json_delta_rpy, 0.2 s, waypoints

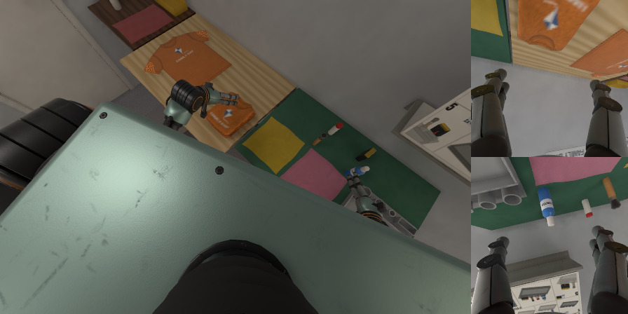R 385 -414 186, 82 -18 -55, 33 93 18, 126, tips 0 -75 146, 12 74 147, -12 74 147. L 482 278 276, 71 0 -71, 0 100 0, 126, tips 0 75 145, 12 -74 147, -12 -74 147. Base. Camera 98 22 817, 28 14 -95, 43 -90 0

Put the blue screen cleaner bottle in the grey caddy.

{"right": {"position": {"x": -10.4, "y": 0.6, "z": -9.7}, "rotation": {"roll": -0.8, "pitch": 1.9, "yaw": -2.4}, "index": {"index_x": 0.0, "index_y": -0.1, "index_z": 0.0}}, "left": {"position": {"x": 0.1, "y": -0.2, "z": -0.1}}}
